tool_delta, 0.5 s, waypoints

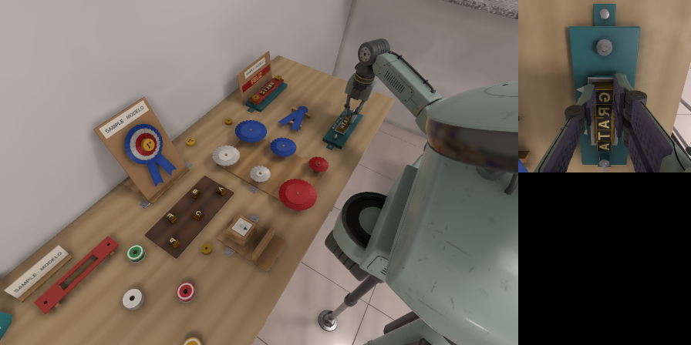R 368 681 833, 0 100 0, 83 0 -55, 19. Base. Camera 1586, 3 78 63, 100 -4 0

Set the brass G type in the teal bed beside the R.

R500500501499500499515 B500500500
